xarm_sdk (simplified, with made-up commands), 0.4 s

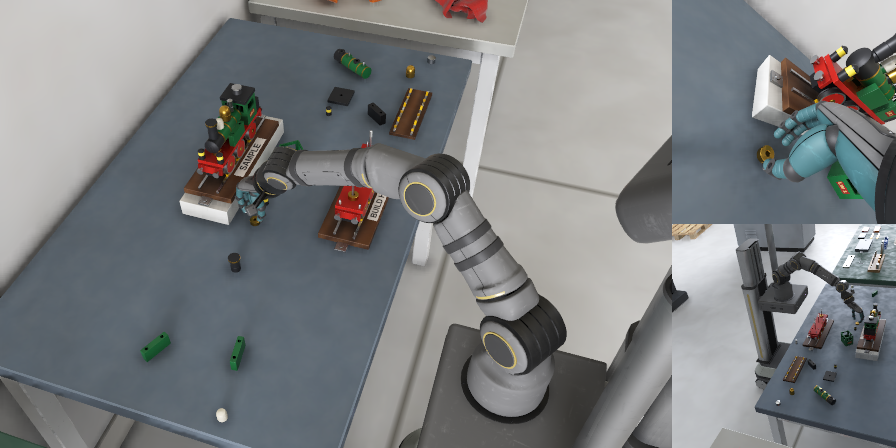R 620 -223 34, 0 0 -100, 86 -50 0, 29, tips 13 19 104, 20 60 105, 5 60 105. Base. Camera 142 649 1061, 22 -64 -74, -95 -31 -1
arm.set_servo_cartesian([620.3, -222.5, 33.7, -179.9, -0.1, 59.8])
arm.set_gripper_position(302)
arm.move_thumb(12.6, 18.7, 104.0)
arm.move_index(20.4, 59.9, 105.4)
arm.move_middle(5.0, 59.9, 104.8)
base.move(0.0, 0.0, 0.0)

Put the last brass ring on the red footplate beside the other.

arm.set_servo_cartesian([619.3, -222.6, 29.2, -180.0, -0.1, 59.9])
arm.set_gripper_position(300)
arm.move_thumb(12.5, 18.8, 104.0)
arm.move_middle(4.9, 59.3, 104.8)
base.move(0.1, -0.2, 0.0)
